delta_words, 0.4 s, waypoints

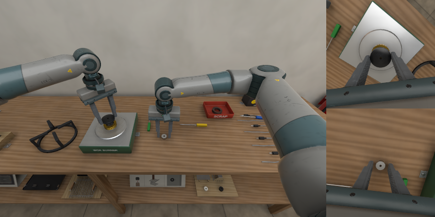R 5 521 415, 0 100 0, -100 0 5, 42. L -252 426 436, 0 100 0, -71 0 -70, 58. Base. Head -15 40. Camera 547, 0 65 76, 100 0 0

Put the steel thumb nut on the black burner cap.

R down 11 L down 9 near 1 ccw 1 close 10 B500501500 E505500
